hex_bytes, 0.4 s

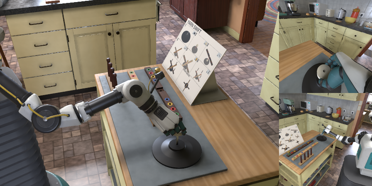R 113 722 854, 38 87 31, 64 0 -77, 29, tips 14 16 124, 14 75 125, 6 45 63, -10 43 56, -22 42 51. Base. Camera 841, -2 55 84, 100 3 0

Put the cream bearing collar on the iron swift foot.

7958098BE800800800D9E800800800800800800800800800800800800800800800800800800
